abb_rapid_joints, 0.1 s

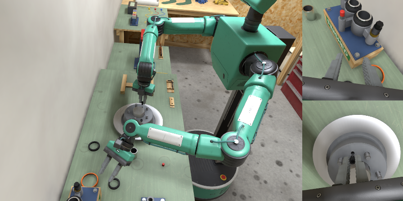R joints 88 7 -100 84 -91 79 -164, 573 75 134, 0 0 -100, -88 48 0, 11. L joints 68 52 -77 81 -153 73 85, 763 509 152, 54 54 -65, 71 -70 0, 41. Torso joints 721. Base. Camera 716 949 942, -16 -73 -67, -99 14 8
T_ROB_R: MoveAbsJ [88.2,7.0,-100.4,84.4,-91.0,78.8,-163.7], vmax, fine, tool0;
T_ROB_R: g_MoveTo 11.3;
T_ROB_L: MoveAbsJ [68.2,52.0,-77.4,81.5,-152.6,73.5,85.0], vmax, fine, tool0;
T_ROB_L: g_MoveTo 40.7;
Set_torso [721.2];
Set_base [0.0,0.0,0.0];

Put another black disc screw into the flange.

T_ROB_R: MoveAbsJ [87.6,6.8,-100.7,84.0,-91.8,78.2,-164.6], vmax, fine, tool0;
T_ROB_R: g_MoveTo 0.0;
